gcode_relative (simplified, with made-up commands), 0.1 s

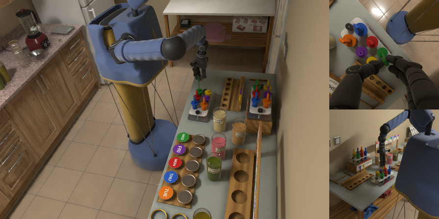R 494 22 231, -11 2 -99, -83 55 10, 5, tips 0 -10 176, 15 12 178, -15 23 178. Base. Camera 1188 -1380 1397, -44 59 -68, 86 50 -11

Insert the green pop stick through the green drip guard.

G91 G1 X-0.2 Y0.7 Z-9.1 A0.0 B0.1 C1.8 S0.0
